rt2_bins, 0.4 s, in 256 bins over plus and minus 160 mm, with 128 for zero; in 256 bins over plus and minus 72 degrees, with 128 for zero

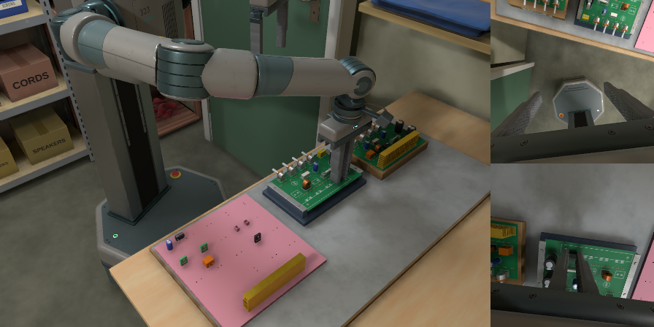R 725 -146 64, 0 0 -100, -38 -93 0, 15. L 470 -2 265, 0 0 -100, 0 -100 0, 128. Base. Camera 910 -939 753, -38 67 -64, 88 47 -2

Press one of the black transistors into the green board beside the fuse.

0 129 128 139 128 128 128 196 129 128 128 128 128 128 0 128 128 128
